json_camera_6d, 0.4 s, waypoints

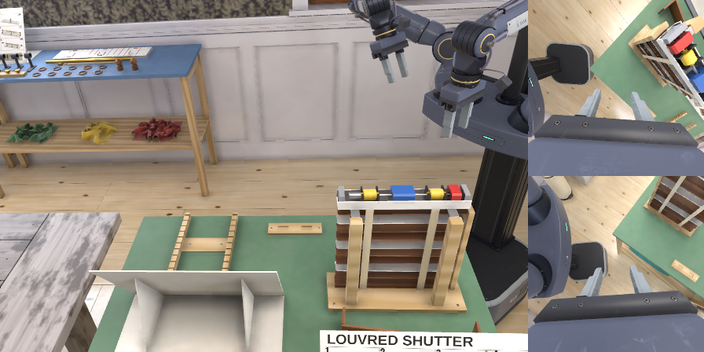R 407 -304 1412, 34 92 21, -80 40 -46, 50. L 474 -121 1149, 7 81 59, -80 40 -45, 55. Base. Camera 1019, -7 -80 -59
{"right": {"position": [0.407, -0.304, 1.412], "rotation": [0.502, 0.008, -0.865, -0.795, 0.398, -0.458], "gripper": 0.050}, "left": {"position": [0.474, -0.121, 1.149], "rotation": [0.601, 0.437, -0.669, -0.796, 0.400, -0.455], "gripper": 0.055}, "base": [0.000, 0.000, 0.000]}

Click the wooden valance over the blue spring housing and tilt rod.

{"right": {"position": [0.408, -0.304, 1.411], "rotation": [0.503, 0.010, -0.864, -0.795, 0.398, -0.458], "gripper": 0.050}, "left": {"position": [0.474, -0.120, 1.149], "rotation": [0.602, 0.442, -0.666, -0.796, 0.399, -0.455], "gripper": 0.055}, "base": [0.018, 0.086, -0.189]}
